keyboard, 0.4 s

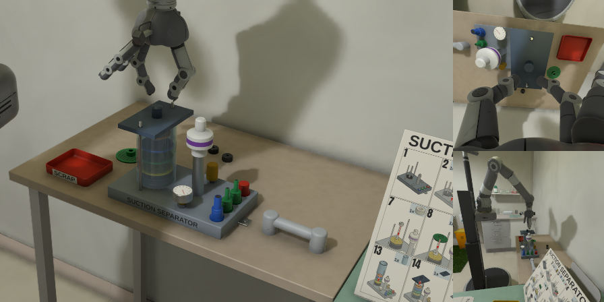R -107 533 1272, 1 100 1, -90 0 45, 33, tips 0 -29 175, 30 125 157, 0 27 178, -30 125 157. Base. Camera 782, 3 47 88, 100 -6 0

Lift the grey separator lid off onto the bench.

> a8 f29 s12 e2 x1
